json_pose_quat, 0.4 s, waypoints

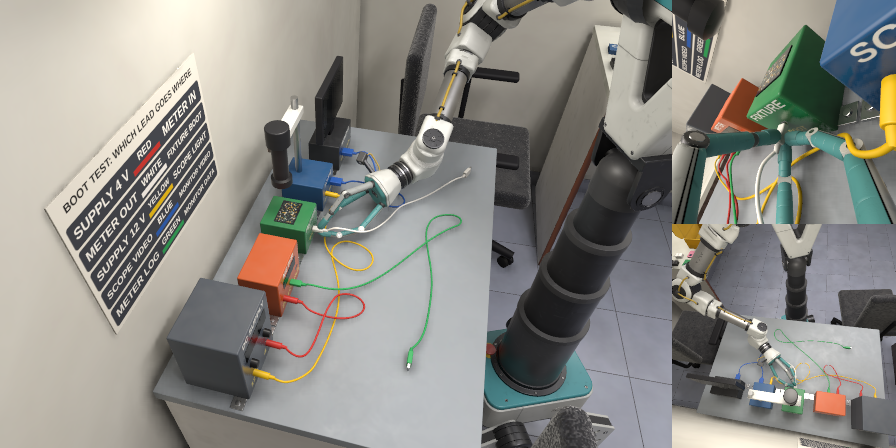R 527 -168 837, 88 41 -23, -18 -16 -97, 0, tips 0 -10 196, 2 4 200, -4 3 200. Base. Camera 624 592 1635, -12 -69 -71, -99 16 0
{"arm": {"position": [0.527, -0.168, 0.837], "rotation": [0.512, -0.676, 0.399, -0.349], "gripper": 0.000, "thumb": [0.000, -0.010, 0.196], "index": [0.002, 0.004, 0.200], "middle": [-0.004, 0.003, 0.200]}, "base": [0.000, 0.000, 0.000]}

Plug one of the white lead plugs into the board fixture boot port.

{"arm": {"position": [0.537, -0.171, 0.840], "rotation": [0.499, -0.683, 0.399, -0.354], "gripper": 0.077, "thumb": [0.000, 0.025, 0.179], "index": [-0.048, -0.027, 0.161], "middle": [0.046, -0.027, 0.162]}, "base": [0.000, 0.001, 0.000]}
